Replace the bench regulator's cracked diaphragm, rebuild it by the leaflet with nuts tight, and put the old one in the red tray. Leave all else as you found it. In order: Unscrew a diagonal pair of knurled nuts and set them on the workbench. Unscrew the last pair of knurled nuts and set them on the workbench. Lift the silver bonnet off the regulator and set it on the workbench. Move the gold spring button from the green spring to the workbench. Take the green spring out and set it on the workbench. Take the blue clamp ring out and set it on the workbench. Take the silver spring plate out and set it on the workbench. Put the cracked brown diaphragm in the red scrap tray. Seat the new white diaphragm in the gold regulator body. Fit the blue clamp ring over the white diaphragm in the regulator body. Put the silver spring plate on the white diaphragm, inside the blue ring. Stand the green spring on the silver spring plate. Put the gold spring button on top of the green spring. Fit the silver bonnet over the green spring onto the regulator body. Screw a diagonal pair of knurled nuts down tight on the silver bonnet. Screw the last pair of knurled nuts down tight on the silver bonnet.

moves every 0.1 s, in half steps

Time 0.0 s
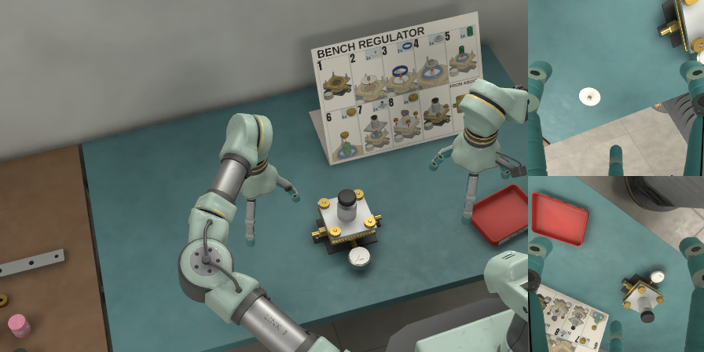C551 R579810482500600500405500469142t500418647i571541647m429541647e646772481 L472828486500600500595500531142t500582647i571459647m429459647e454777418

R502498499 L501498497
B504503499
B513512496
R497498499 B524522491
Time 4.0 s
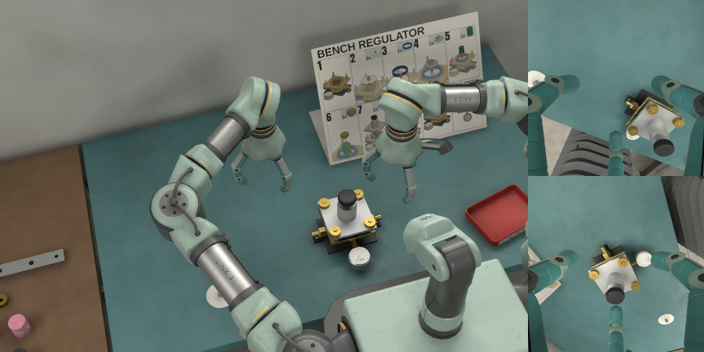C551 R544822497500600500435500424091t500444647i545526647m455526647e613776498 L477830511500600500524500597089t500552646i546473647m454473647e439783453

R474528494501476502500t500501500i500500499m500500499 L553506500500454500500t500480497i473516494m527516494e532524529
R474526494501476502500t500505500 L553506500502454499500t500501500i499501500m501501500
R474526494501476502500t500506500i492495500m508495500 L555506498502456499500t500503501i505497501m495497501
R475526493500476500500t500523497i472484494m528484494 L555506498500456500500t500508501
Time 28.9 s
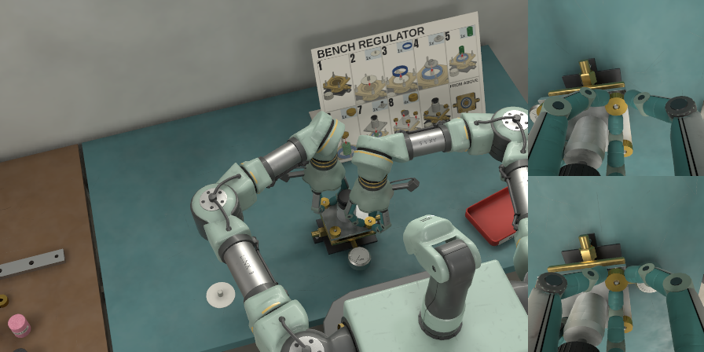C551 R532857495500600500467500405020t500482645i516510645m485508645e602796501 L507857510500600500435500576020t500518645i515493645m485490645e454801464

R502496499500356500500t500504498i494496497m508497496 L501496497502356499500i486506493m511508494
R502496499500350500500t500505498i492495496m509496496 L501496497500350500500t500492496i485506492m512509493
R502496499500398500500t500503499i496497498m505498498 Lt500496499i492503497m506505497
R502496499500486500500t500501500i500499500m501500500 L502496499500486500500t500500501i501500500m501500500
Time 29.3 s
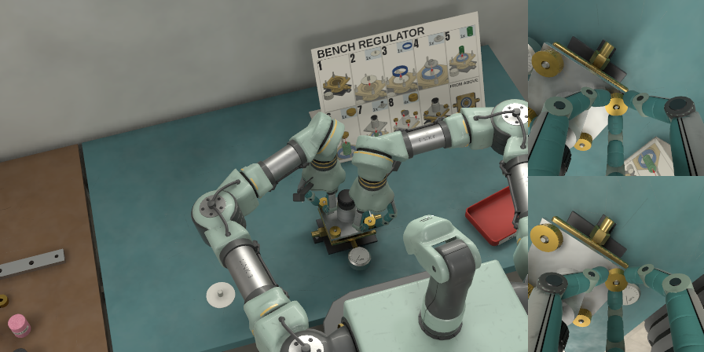C551 R532857495500600500542500409019t500482645i515510645m485508645e602790501 L507857510500600500401500510019t500518645i515493645m485490645e454806464

R502496499500572500500t500498500i502500500m499501500 L501496497500572500500t500502500i502499500m499499500
R502498499500626500500 L499498498500624500500
R502498499500646500500t500501499i499500499m501499499 L501498497500644500500t500499499i499501499m501500499
R501498497500650500500t500497502i502502502m499501501 L501498497501650502500i498501500e504470502
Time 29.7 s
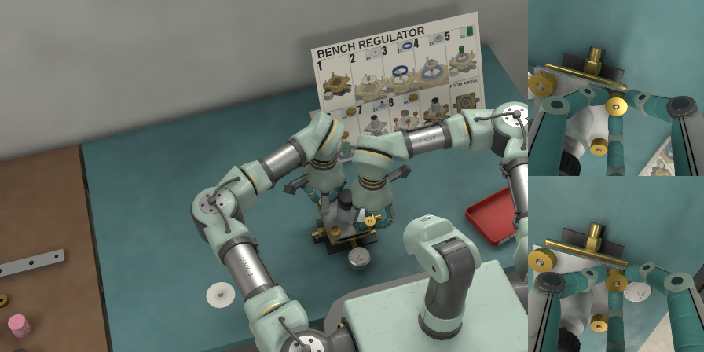C551 R532857496500600500494500400023t500481645i518510645m483509645e602794501 L507857510500600500417500555023t500520645i517492645m483489645e454802464

R501498497t500502500i495498499m506497498 L501496497501602502500t500502501i499498500m500501500
R501498497502512499500t500507497i489493495m512493494e496510501 L501496497500514500500t500497499i493502497m506504498
R501500497502428499500t500513495i484490492m517490491 L501498497500428500500t500491496i487506493m512508494
R501498497502374499500t500506498i491495496m510494495 L501498497500376500500
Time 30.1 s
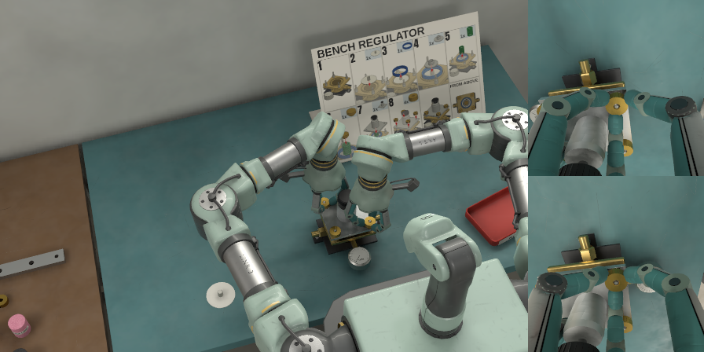C551 R532857495500600500467500406019t500482645i515509645m485507645e602796502 L507857510500600500435500576019t500519645i515493644m485491645e454801464

R502496499500356500500m511496495 L502498499500356500500t500492497i488505495
R502498499500350500500t500507497i491494495m512496494 L502498499500350500500t500492497i487505494m512508494
R502498499500398500500t500504499i495496498m506498498 Lt500496498i493503497m506504497
R502498499500486500500t500500499i500499500m500499500 L499498498500486500500t500500499i500500499m500500501
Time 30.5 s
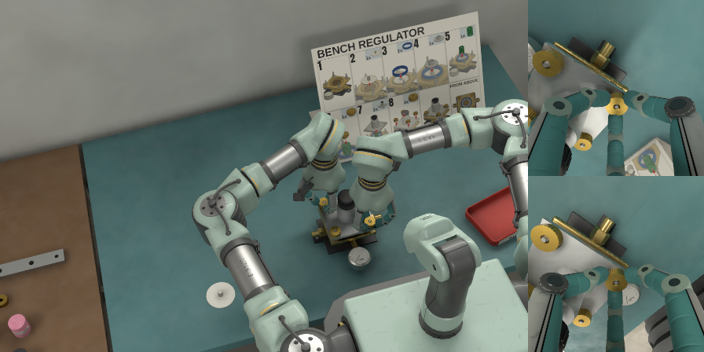C551 R532857495500600500541500409019t500482645i515510645m485507645e602790501 L507857510500600500400500510019t500518645i515493645m485491645e455806464

R502498499500572500500t500498500i501500500m499500500 L499498498500572500500t500501500i501499500m499499500
R500498500500624500500t500498500i502501500m499501500 L499498498500624500500
R500498500500646500500t500501500i499500500m501499500 L501498497500644500500t500503501i501498501m500501500e498470501
R499498498501650502500 L501496497500650500500t500497499i494502498m507505497
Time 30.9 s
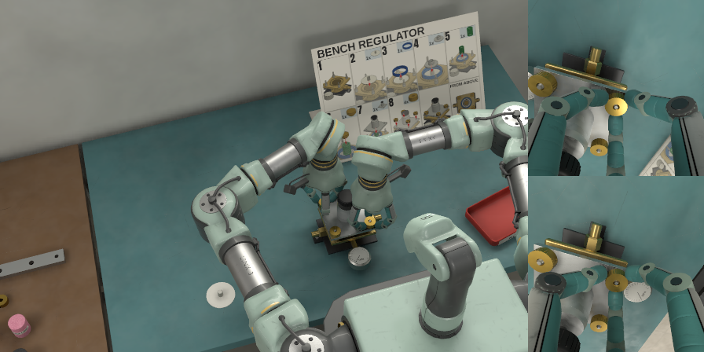C551 R532857496500600500494500400023t500480645i517510646m483509646e602794501 L507857510500600500417500555023t500520645i517491645m483490645e454802464

R501498497501602502500t500499501i500499500m501500500 L501496497500602500500t500492497i488507494m514508494
R501498497500514500500t500502499i495496497m506497497 L500496500502514499500t500489495i485509492m516509492
R501498497500428500500t500508496i488493494m512494494 L500496500502428499500t500492497i489507494m512506494
R501498497500376500500t500512495i485491492m516491491 L499496498502376499500t500495498i492505496m509504496
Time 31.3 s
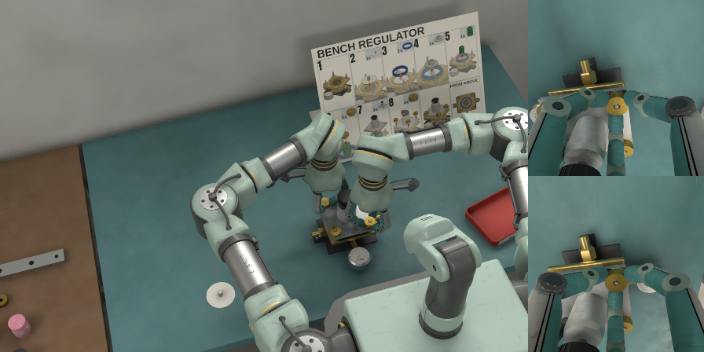C551 R532857495500600500467500406020t500482645i516509645m485508645e602796501 L508857510500600500435500576019t500518645i515492645m486491645e454800464

R501496497500362500500t500510496 L499496498500360500500t500494498i489506495m510507495
R502496499500366500500m515494492 L499496498500366500500t500492496i487507493m511508493e508538502
R502496499502394499500 L499498498500392500500t500491496i486508492m513510492
R502496499502434499500m516495492 L499498498500434500500
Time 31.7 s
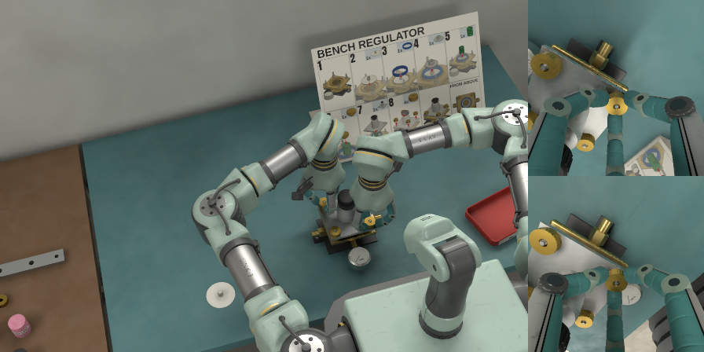C551 R532857495500600500538500407018t500483645i515509645m485507645e602791501 L508857510500600500401500515019t500518645i515492645m486491645e454806464

L499496498500468500500i485507492
R502496499500490500500
hold
Lm513511492
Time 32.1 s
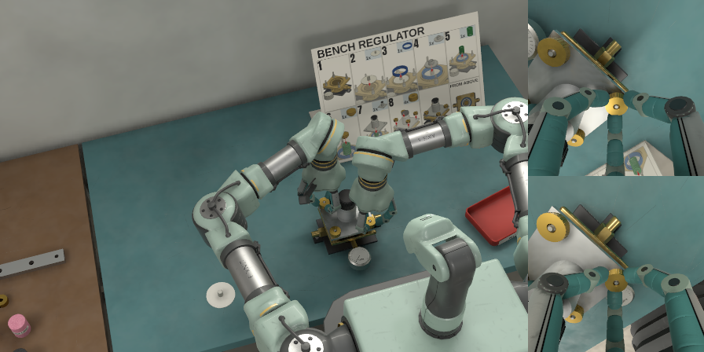C551 R532857495500600500550500413018t500483645i515509645m485507645e601789501 L508857510501600500400500501019t500518645i515492645m486491645e455807464

R500498500500506500500t500507497i490493495m513496494 L499496498501506502500t500494497i489505494m510508494
R500498500500536500500t500502499i497497498m504499498 L499496498501534502500t500498499i496502498m503503498
R502498499500572500500t500499500i501500500m499500500 L499496498501570502500t500501500i501500500m499500500
R502498499500610500500t500498500i501501500m498500500 L499498498498608501500t500502500i501500500m499499500
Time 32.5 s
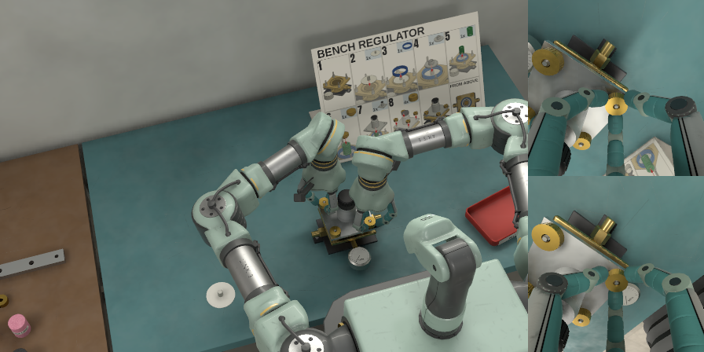C551 R532857496500600500530500405021t500481645i516510645m484508646e602790501 L507857510500600501402500522022t500519645i516490645m484490645e454806464

R502498499500632500500t500500499i499500500m500499500 L499498498498632501500t500499500i499501500m501500500
R501498497500644500500t500501500 L501498497498644501500
R499498498500634500500t500500502i502501501m499502501 L502496496500634500500t500502501i499500500m501501500
R499498498500560500500t500501500i496497498m505497498 L499496496500558500500t500497499i493505497m508505496
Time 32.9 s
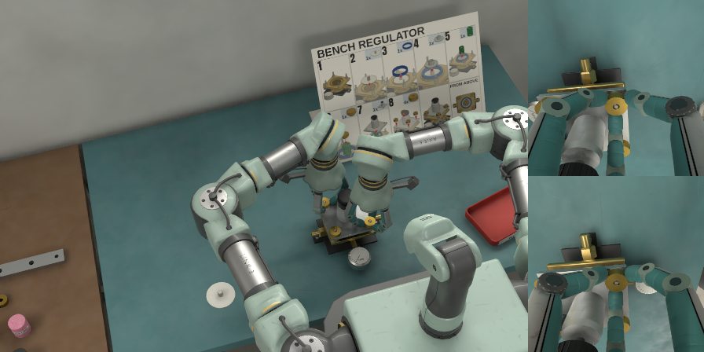C551 R532857496500600500458500409023t500481646i517510646m483510646e602796501 L507857510500600500443500582022t500520645i516490646m484490646e454800464

R501498497500470500500t500507497i489493495m512494494 L501498497502468499500t500491496i487509493m514509493
R501498497502396499500t500511494i484491491m516491491 L499498498500396500500t500491496i488508493m512507493e502532499
R501498497502362499500t500508496i488493494m512494494 L499498498500362500500t500495497i491505495m509506495
R501496497500352500500m513495494 L499496498500352500500t500495498i490505495
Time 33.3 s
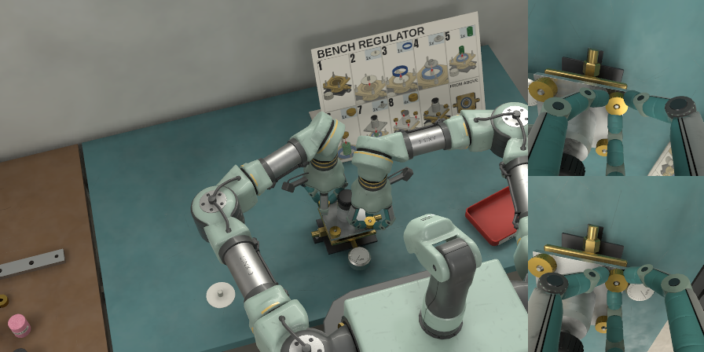C551 R532857495500600500505500400018t500483645i515510645m484507645e602793501 L508857510500600500411500546019t500518644i515491645m486491645e454802464

R501496497500364500500t500506497i491494495m511496495 L499496498500364500500i492504496m507506496
R502496499500440500500t500502499i497498498m504499498 L499496498500440500500t500498500i497502499m503502499
R502496499500530500500t500499500i501500500m499500500 L499498498500530500500t500501500i501500500m499500500
R501496497500604500500t500498500i502501500m499501500 L499498498500602500500t500502500i501499500m499499500
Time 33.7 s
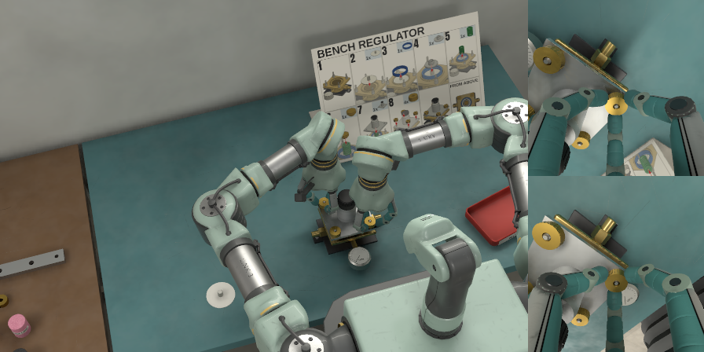C551 R532857495500600500532500405021t500481645i516510645m483508645e602790501 L507857510500600500402500520022t500519645i516490646m484490646e454805464

R501498497500638500500t500501500i499500500m501500500 L501498497500636500500t500500499i499501500m501501500
R501498497500648500500e498530501 L501498497500648500500t500499500e500472500
R499498498500636500500t500500501i503501501m498503501e499544503 L501496497500636500500t500500502i500500501m498499501
R502498499500560500500t500501500i497497499m505498498 L501496497500560500500t500500501i496502498m504503498
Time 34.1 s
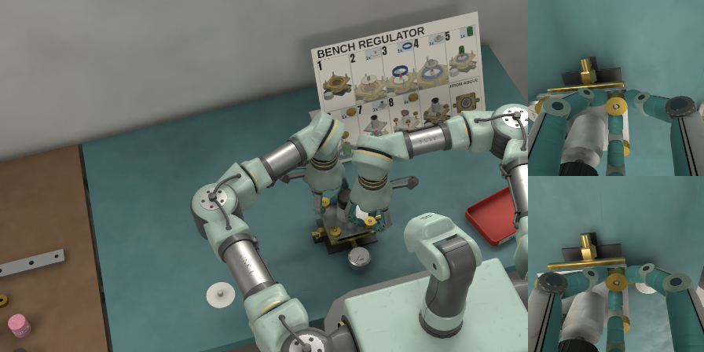C551 R532857496500600500458500409023t500481646i517511646m483509646e602795501 L507857510500600500443500582023t500520646i517490646m483490646e454800464

R501500497500470500500t500506497i490493495m511494495 L501498497500470500500t500494497i489507494m511507494
R501498497500396500500t500511494i484491491m516491491 L501498497502396499500t500491495i487508492m514508492
R501498497500362500500i486491492 L501496497502362499500t500495497i490506495m510506495
R501496497500352500500t500510496 L499496498501352502500t500495498i489505495m510507495
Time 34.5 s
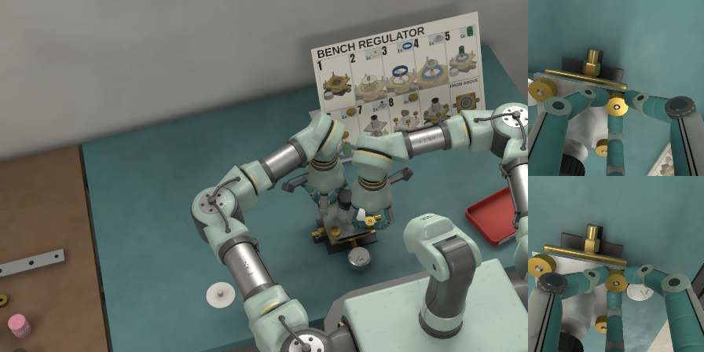C551 R532857495500600500505500400018t500483644i515510645m485506645e602794501 L508857510500600500411500546019t500518645i515492645m486491645e454803464

R502496499500364500500t500507497i491493495m511496495 L499496498500364500500i491504496m508506496
R502496499501440502500t500502499i497498498m504499498 L499496498500440500500t500498500i497501499m503502499
R500496500501530502500t500499500i501500500m500501500 L499496498500530500500t500501500i501500500m499500500
R502496499500604500500t500499500i501501500m499501500 L499496498500604500500t500502500i501499500m499499500
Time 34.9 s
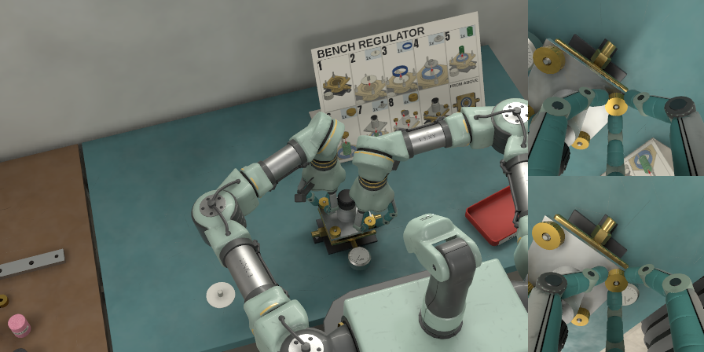C551 R532857495500600500532500405021t500481645i516510645m484508645e602790501 L507857510500600500402500520022t500519645i517491646m484490646e454805464

R501498497500638500500t500501500i499499500m501499500 L501498497500638500500t500500499i499501499m501501499
R501498497500648500500 L501498497500648500500
R499498498500636500500t500499501i503501501m498502501 L501498497500636500500t500499502i502498501m498499501
R499498498500560500500t500501499i497497498m505499498 L499496498500558500500t500499500i496502498m504503498e504494502
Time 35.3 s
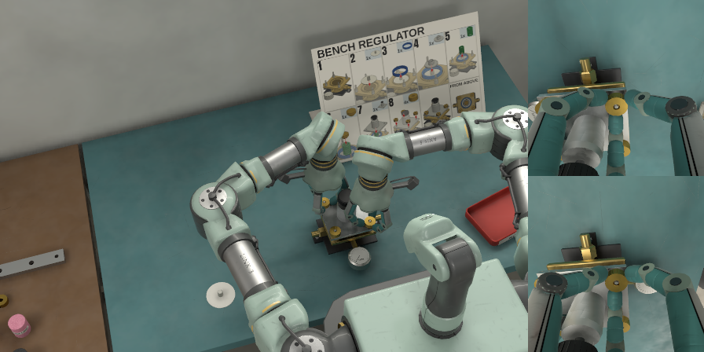C551 R532857496500600500458500409023t500481646i517510646m483509646e602796501 L507857510500600500443500582023t500519646i517490646m483490646e454799464

R501498497500470500500t500507497i490494495m511495495 L501496497500468500500t500494498i489506495m511507495
R501498497502396499500t500511495i484491492m516491492 L501498497500396500500t500492495i486508493m514508492
R501496497502362499500t500506498i491495496m509496496 L501498497501364502500i488506494m513507493
R501496497502352499500i492494496 L501496497501352502500t500492496i487505494m513508493
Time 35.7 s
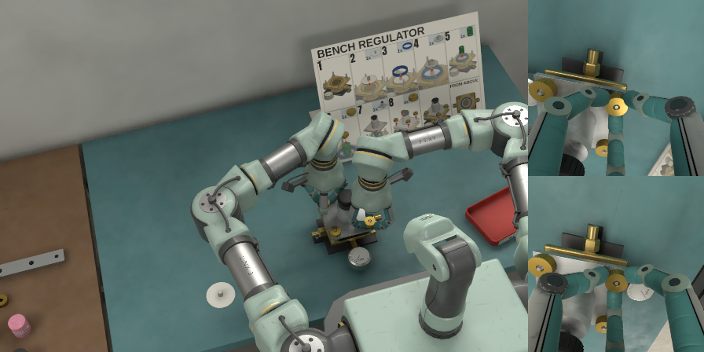C551 R532857495500600500505500400019t500482645i515510645m485507645e602793501 L507857510500600500411500546019t500518644i515493645m485491645e454802464

R502496499500364500500i493495497m508498497 L501496497500364500500t500494498i490504496m510506495
R502496499500440500500t500502499i498498499m503499499 L499496498502440499500t500498499i496501498m504502498
R502496499500530500500t500499500i501500500m499500500 L499496498500530500500t500501500i501500500m499500500
R501498497500604500500t500498500i501501500m499501500 L499496498500604500500t500502500i501499500m499499500
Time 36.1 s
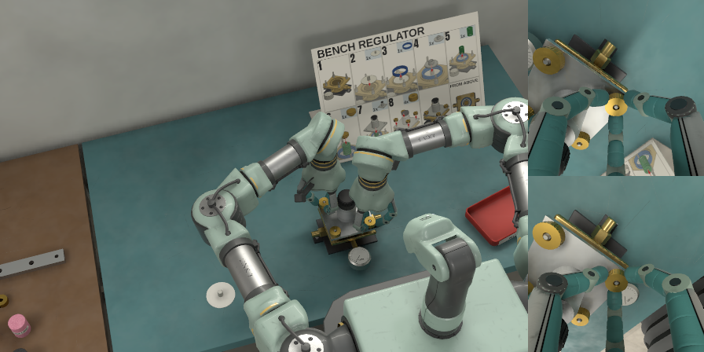C551 R532857495500600500532500405022t500481645i516510645m483508646e602790501 L507857510500600500402500520022t500519645i516492645m483491646e454805464

R501498497500638500500t500501499i499500499m501499499 L501498497500638500500t500499500i499501500m501501500
R501498497500648500500e498526501 L501498497500648500500e501472502
R500498500500636500500t500500501i503501501m499503501e499544503 L501498497500636500500t500500502i502498501m499499501
R502498499500560500500t500501500i497497499m505499498 L501496497500560500500t500499500i496502499m505502498
